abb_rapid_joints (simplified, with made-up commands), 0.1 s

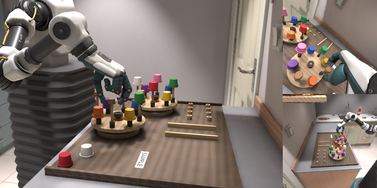R joints 30 49 100 63 -88 -7, 514 -417 131, -1 7 -100, 94 34 1, 33, tips 15 23 124, 24 71 126, 7 70 125, -10 41 62, -22 41 55. Torso joints 365. Base. Camera 866 -1086 350, -36 90 -26, 93 37 0
MoveAbsJ [29.6,49.2,99.5,63.4,-87.5,-7.1], v10, fine, tool0;
g_MoveTo 32.9;
Set_thumb [15.0,22.6,124.3];
Set_index [23.9,70.8,125.9];
Set_middle [6.8,70.3,125.2];
Set_ring [-9.7,40.8,61.7];
Set_little [-22.0,40.6,54.8];
Set_torso [364.9];
Set_base [0.0,0.0,0.0];

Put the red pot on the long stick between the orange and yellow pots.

MoveAbsJ [29.8,49.5,99.7,63.5,-87.7,-7.4], v20, fine, tool0;
g_MoveTo 38.8;
Set_thumb [15.0,19.4,124.1];
Set_index [23.9,73.7,124.8];
Set_middle [6.8,74.1,125.0];
Set_ring [-9.8,40.4,63.7];
Set_little [-21.0,38.7,58.2];
Set_base [-0.1,0.1,0.0];
